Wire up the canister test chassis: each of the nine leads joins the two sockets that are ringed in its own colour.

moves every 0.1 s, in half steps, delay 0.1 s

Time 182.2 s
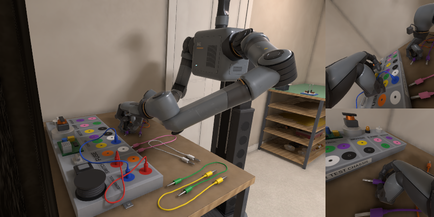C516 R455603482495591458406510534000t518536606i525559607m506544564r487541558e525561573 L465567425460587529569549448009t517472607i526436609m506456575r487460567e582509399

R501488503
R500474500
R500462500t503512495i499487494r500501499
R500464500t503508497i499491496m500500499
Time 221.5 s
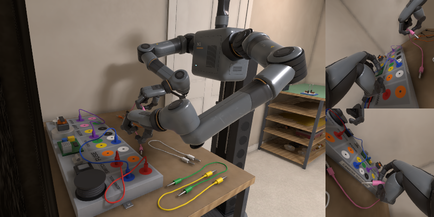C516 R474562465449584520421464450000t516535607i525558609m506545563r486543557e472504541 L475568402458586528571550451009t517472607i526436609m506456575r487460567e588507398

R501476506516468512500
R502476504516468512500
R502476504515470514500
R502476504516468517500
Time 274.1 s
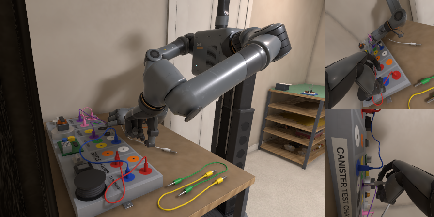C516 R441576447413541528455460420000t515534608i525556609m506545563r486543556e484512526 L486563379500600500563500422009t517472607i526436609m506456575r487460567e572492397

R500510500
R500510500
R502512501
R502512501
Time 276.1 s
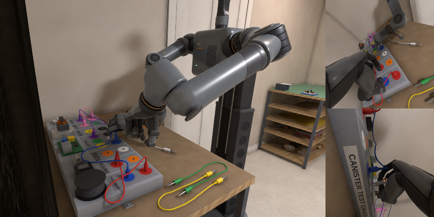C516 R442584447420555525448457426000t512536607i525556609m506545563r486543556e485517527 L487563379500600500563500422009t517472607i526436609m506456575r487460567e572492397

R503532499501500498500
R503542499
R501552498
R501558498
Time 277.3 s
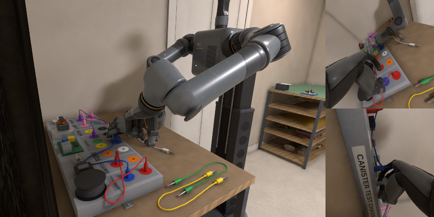C516 R442588447421557525446458427000t511537606i525555609m506545563r486543556e486520528 L486563379500600500563500422009t517472607i526436609m506456575r487460567e572492397

hold
hold
R501498498
R501494498e498488496
hold
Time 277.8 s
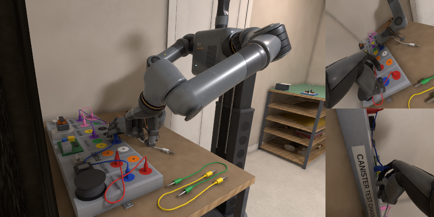C516 R442588447421557525446458427000t511536606i525555609m506545563r486543556e486520528 L487563379500600500563500422009t517472607i526436609m506456575r487460567e572492397

hold
hold
Ri499483488m500500501
R501498498t507512494i499489492m500500503r500499502
Rt506501499i500500497m500498507r500499505
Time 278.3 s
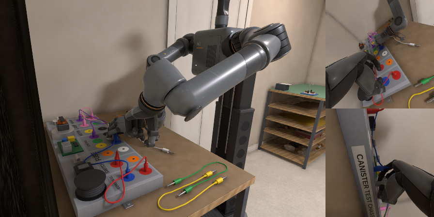C516 R442588447421556525447458427000t512536607i525555609m506545563r486543556e486518527 L486563379500600500563500422009t517472607i526436609m506456575r487460567e572492397

R501496498t505494501i501508500m500499507r500497508
R503488499t505493501i501510500m500500506r500499506
R503482499t504494500i501509501m500501507r500499506
R500478500t502497500i500506500
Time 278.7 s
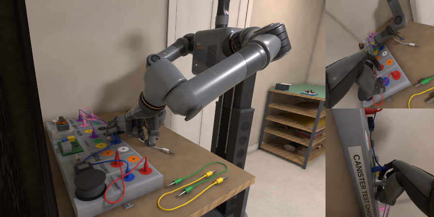C516 R442586447421556525447458426008t517529608i525563609m506544571r487541564e486518527 L487563379500600500563500422009t517472607i526436609m506456575r487460567e572492397

R499480502t501500500i500501500m500500503
R499486502t500501500i500499500
R499492502t499501500i500498500
hold
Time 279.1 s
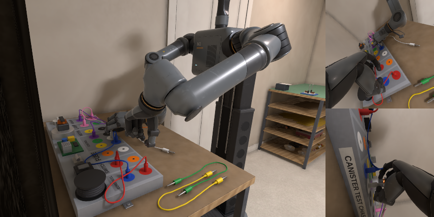C516 R442582447421555525448458426010t518528607i526565609m506544575r487541567e484515528 L487563379500600500563500422009t517472607i526436609m506456575r487460567e572492397

R500500500
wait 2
Rt500501500i500498500
Rt500503500i499495500
hold
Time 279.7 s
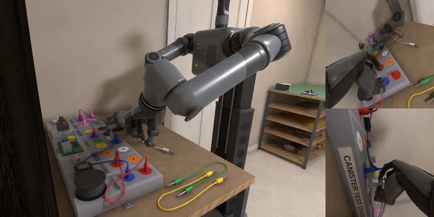C516 R442582447421555525448458426009t517529607i526564609m506544575r487541567e484515528 L487563379500600500563500422009t517472607i526436609m506456575r487460567e572492397

Rt500503500i499495500
Rt500502500i499495500
Rt500502500
Rt500503500i499495500
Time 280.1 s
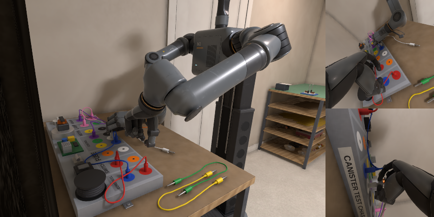C516 R442582447421555525448458426002t517532608i525557609m506544575r487541567e484515528 L486563379500600500563500422009t517472607i526436609m506456575r487460567e572492397

Rt500504500i499495500
Rt500504500i499495500
Rt500500499i500500499
Rt501503498i500497498m500500499r500500499
Rt501506497i499495497m500500497r500500497
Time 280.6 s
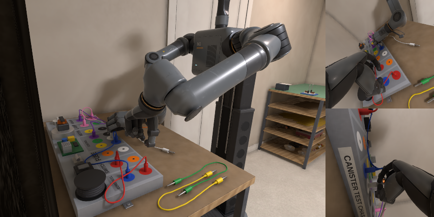C516 R442582447421555525448458426000t517534608i524553609m506544575r487541567e484515528 L486563379500600500563500422009t517472607i526436609m506456575r487460567e572492397

Rt501505498i500496498
Rm500500497r500500497
Rm500500497r500500497
Rm500500497r500500497
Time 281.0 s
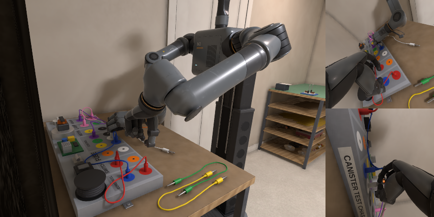C516 R442582447421555525448458426000t516535607i524552608m506544572r487541563e483515528 L486563379500600500563500422009t517472607i526436609m506456575r487460567e572492397

Rm500500497r500500497
R500506500
R500512500m500500497r500501497
R502520501t502505498i500496498m500500497
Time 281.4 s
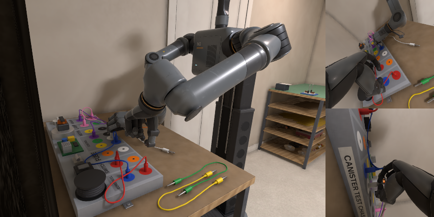C516 R442582447420555525448458426000t516535607i524552608m506544568r487541560e484515528 L487563379500600500563500422009t517472607i526436609m506456575r487460567e572492397

R502528501t502506498i499495498m500500497r500501498
R503540499t502506498i499494498m500500497r500501498
R503550499t502507497i499493497m500501498
R503552499i499492497r500501499
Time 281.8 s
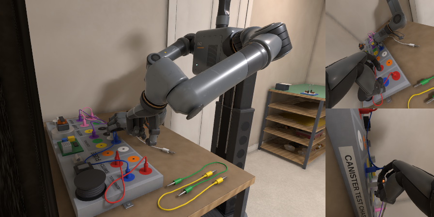C516 R442583447419554525448456427000t516537606i524553607m506544565r487542557e485517528 L487562380500600500563500422009t517472607i526436609m506456575r487460567e572492397

R503548499t502508497i499491497
R502534497 L492510490
R502520497e497494498 L492508490
R502518497t503507497
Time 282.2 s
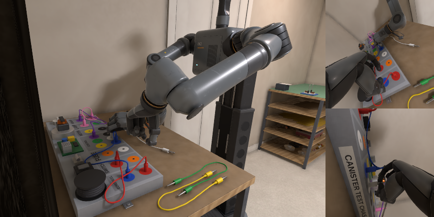C516 R442583447420555524448456427000t516538606i525553607m506545564r486543556e485517528 L487563380500600500563500422009t517472607i526436609m506456575r487460567e572492397

hold
hold
R503518499 L497502498
hold
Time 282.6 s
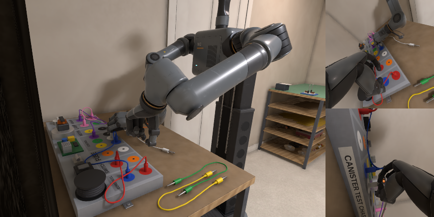C516 R442582447420555525448457427000t516537607i524552607m506545564r486543556e484516528 L487563379500600500563500422009t517472607i526436609m506456575r487460567e572492397

hold
R503510499
R503500499t503504498i500496498m500499502r500499502
R501498498t502497500i501505500m500500506r500499505
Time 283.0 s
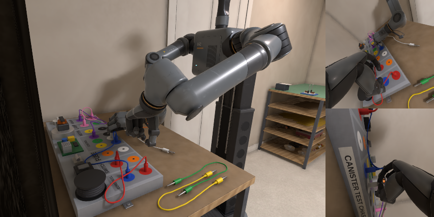C516 R442582447420555525448457426000t516537607i524552608m506545564r486543556e484515528 L487563379500600500563500422009t517472607i526436609m506456575r487460567e572492397

Rt501492501i501511501m500498508r500497508
Rt501491502i501513502m500499508r500498507
Rt501493500i501508501m500500505r500499505
Rm500501503r500500503
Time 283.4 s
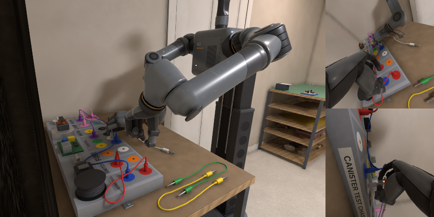C516 R442582447420555525448458426007t517530608i525563609m506543573r487540565e483515528 L487563379500600500563500422009t517472607i526436609m506456575r487460567e572492397

R499502502t500499499
Rt500501500m500500501
R500498500
hold
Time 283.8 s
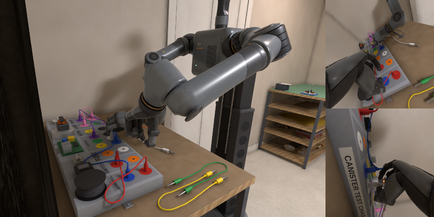C516 R442582447421555525448458426010t517528607i526564609m506544575r487540567e483515528 L487563379500600500563500422009t517472607i526436609m506456575r487460567e572492397

hold
hold
R514486497
R529470495498500499500
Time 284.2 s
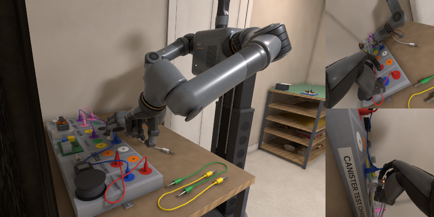C516 R442582447421555525448458426009t517528608i526564609m506544575r487540567e483515528 L487563379500600500563500422009t517472607i526436609m506456575r487460567e572492397

R540460492493498493500
R547460492486498489500
R548468494480496483500
R547476496477496476500e479484522
